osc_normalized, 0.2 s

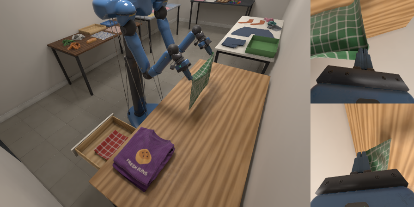R 577 -204 1169, 67 -7 -74, -74 -3 -67, 2. L 576 216 1173, 67 0 -74, 35 88 32, 2. Base. Camera 896 -1092 1798, -42 60 -68, 84 55 -4

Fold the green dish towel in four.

[0.000, 0.000, 0.000, 0.000, 0.000, 0.000, 0.99, 0.000, 0.000, 0.000, 0.000, 0.000, 0.000, 1.00, 0.120, 0.006, 0.000]
